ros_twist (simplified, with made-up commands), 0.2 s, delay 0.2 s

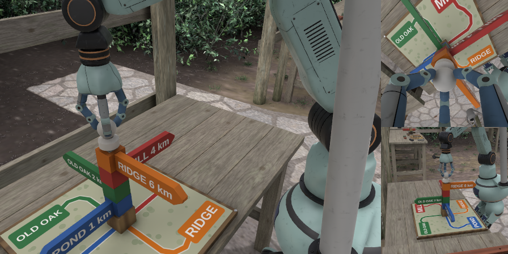R 402 304 1082, -1 1 -100, -91 -42 1, 35, tips 0 -25 146, 22 13 146, -22 13 146. Base. Camera -99 651 1434, 51 -68 -52, -80 -60 1

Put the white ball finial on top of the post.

twist: {linear: {x: 0.000, y: 0.000, z: -0.015}, angular: {x: 0.00, y: 0.00, z: 0.00}}
gripper: {position: 0.020}
thumb: {thumb_x: 0.000, thumb_y: 0.000, thumb_z: 0.000}
index: {index_x: 0.000, index_y: 0.000, index_z: 0.000}
middle: {middle_x: 0.000, middle_y: 0.000, middle_z: 0.000}
cmd_vel: {linear: {x: 0.000, y: 0.000}, angular: {z: 0.00}}
